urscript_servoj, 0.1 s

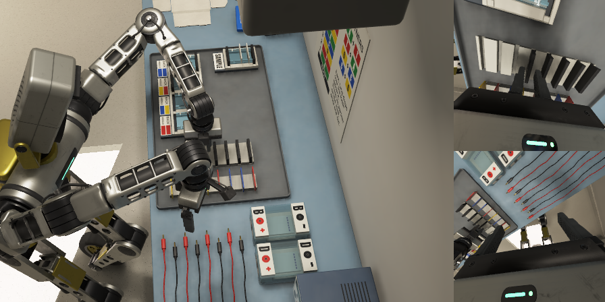R joints 137 1 -126 50 -35 100 -142, 490 -44 332, 0 0 -100, 0 -100 0, 110. L joints -50 119 43 116 -78 73 -22, 386 293 65, 0 0 -100, 92 39 0, 20. Torso joints 331. Base. Camera 748 -671 1559, -16 54 -83, 96 29 0
servoj([2.3885, 0.0116, -2.1940, 0.8641, -0.6055, 1.7465, -2.4736]) # right
rq_move(0) # right
servoj([-0.8727, 2.0754, 0.7545, 2.0256, -1.3570, 1.2775, -0.3793]) # left
rq_move(209) # left
set_torso([0.331])
set_base([0.000, 0.000, 0.0000])

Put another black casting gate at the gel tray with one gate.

servoj([-0.8774, 2.0754, 0.7526, 2.0241, -1.3610, 1.2719, -0.3802]) # left
set_base([0.000, 0.000, -0.0001])
